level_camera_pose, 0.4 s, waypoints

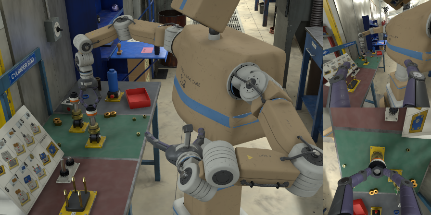R -365 797 1590, 0 100 -1, -100 0 9, 23, tips 0 -20 145, 0 20 146. L 20 528 868, -18 7 98, 98 6 17, 126, tips 0 75 146, 0 -74 147. Base. Camera 1013, -1 46 89, 100 3 0
R409699648500600499400500509023t500500500i500500500 L505632467482507598598506517126t500500500i500500500 B500500500

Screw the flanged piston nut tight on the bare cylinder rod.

R409699648500600499403500525008t500532484i500457474
